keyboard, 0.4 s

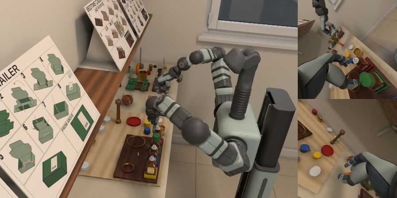R 117 796 1439, 0 100 -1, -96 0 26, 15, tips 13 20 104, 13 58 105, 5 37 62, -8 34 55. L 71 824 1161, -1 100 0, -1 0 -100, 51, tips 13 -8 104, 20 -71 105, 5 -72 105, -8 -34 55. Base. Camera 977, 3 51 86, 100 -6 0

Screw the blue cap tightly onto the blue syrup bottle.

L> a16 f17 w48 q16 x1
